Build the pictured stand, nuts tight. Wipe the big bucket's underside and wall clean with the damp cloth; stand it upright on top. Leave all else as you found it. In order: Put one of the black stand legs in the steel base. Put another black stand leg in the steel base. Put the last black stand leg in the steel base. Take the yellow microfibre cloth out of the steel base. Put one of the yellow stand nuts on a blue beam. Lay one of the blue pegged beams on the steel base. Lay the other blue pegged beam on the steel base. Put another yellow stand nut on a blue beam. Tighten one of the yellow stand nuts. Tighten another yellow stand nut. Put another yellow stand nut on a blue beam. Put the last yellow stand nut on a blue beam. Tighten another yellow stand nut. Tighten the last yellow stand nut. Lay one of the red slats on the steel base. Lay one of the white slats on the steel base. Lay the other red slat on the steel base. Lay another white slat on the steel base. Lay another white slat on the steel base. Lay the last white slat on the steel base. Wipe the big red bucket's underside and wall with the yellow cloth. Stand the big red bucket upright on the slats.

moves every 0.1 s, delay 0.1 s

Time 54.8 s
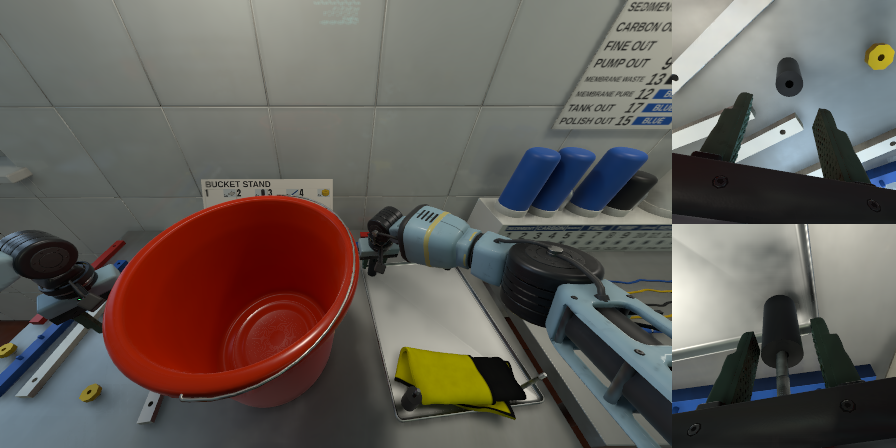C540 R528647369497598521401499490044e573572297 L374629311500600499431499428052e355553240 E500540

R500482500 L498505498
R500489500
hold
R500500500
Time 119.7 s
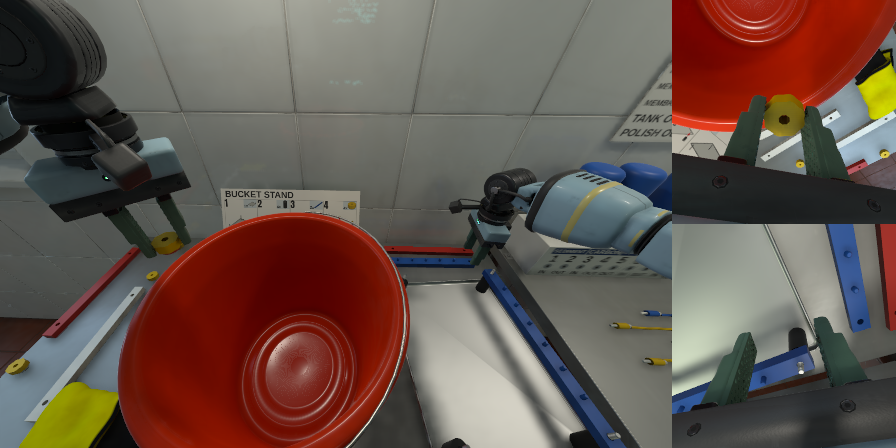C540 R592620355500600500516500599050e615555277 L441560303500600500420500440031e376526270 E500540

B526494543
B516496527
B506498511
hold
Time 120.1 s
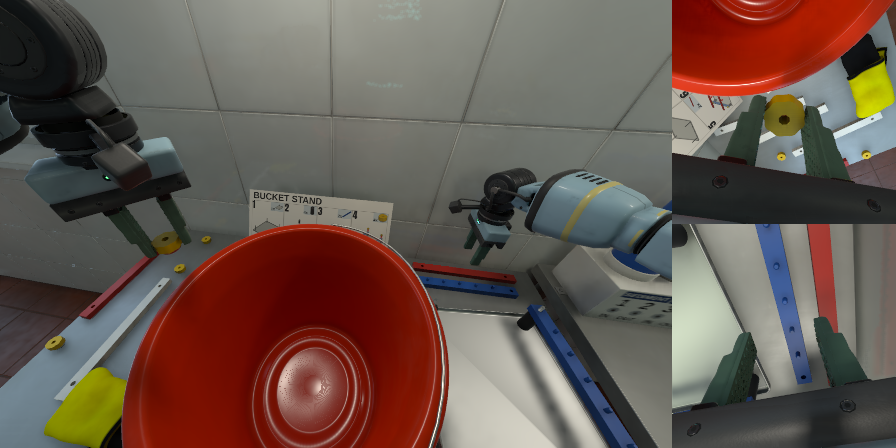C540 R592621355500600499516501599050e614555281 L441560303500600499420500440031e375526268 E500540

hold
hold
hold
hold
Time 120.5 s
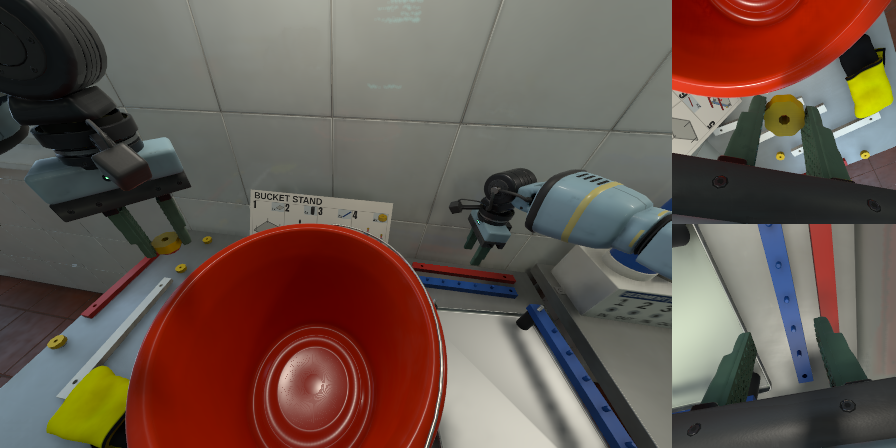C540 R592620355500600500516500599050e614555282 L441560303500600500420500440031e375526270 E500540

hold
hold
R498519500
R496539500
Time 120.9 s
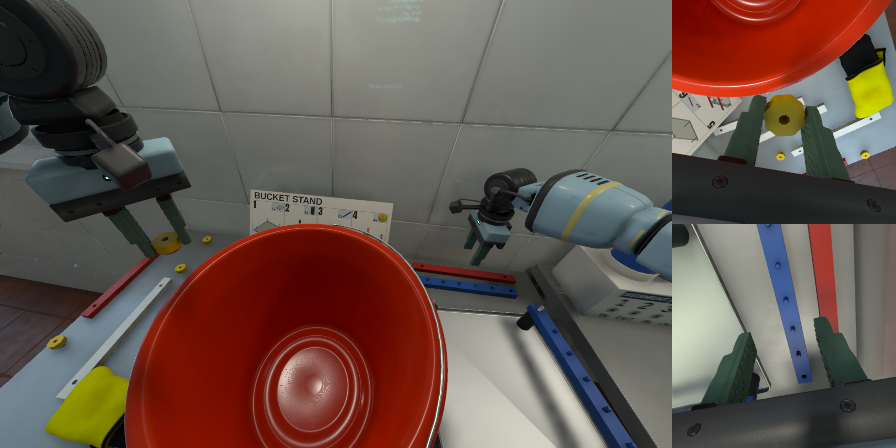C540 R592621355500600500516500599050e614555282 L441560303500600500420500440031e375526269 E500540

R496550500
R496551501501500500500
R496548500
R496542500
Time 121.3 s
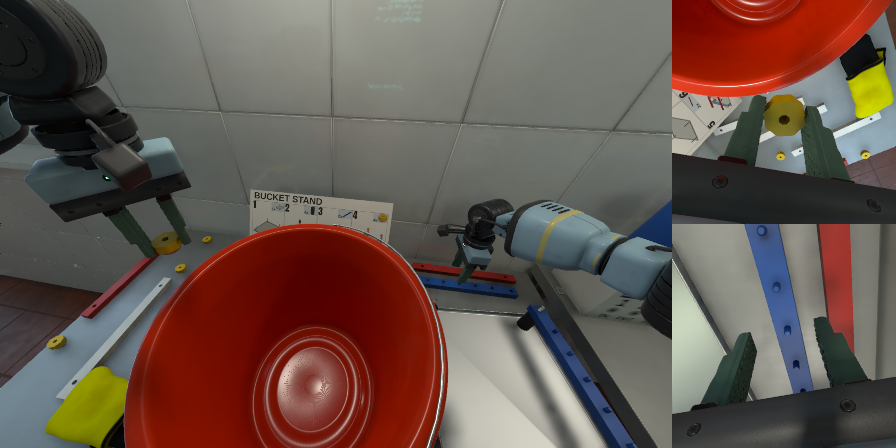C540 R590640355500600500516500599050e610564284 L441560303500600500420500440031e375526269 E500540

R498536500
R499530500
R500517500
hold
